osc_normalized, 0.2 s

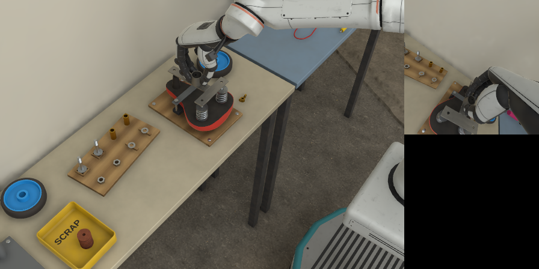R 669 182 149, -1 0 -100, 100 -3 -1, 20, tips 21 46 176, 34 87 178, 8 87 178, -15 61 79, -31 60 72. Base. Camera 54 965 1146, 38 -50 -78, -79 -61 0

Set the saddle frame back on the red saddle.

[-0.001, -0.001, -0.029, 0.001, 0.001, -0.029, 0.93, 0.000, 0.000, 0.000, 0.000, 0.000, 0.000, 0.000, 0.000, 0.000, 0.000, 0.000, 0.000, 0.000, 0.000, 0.000, 0.000, 0.000, 0.000]
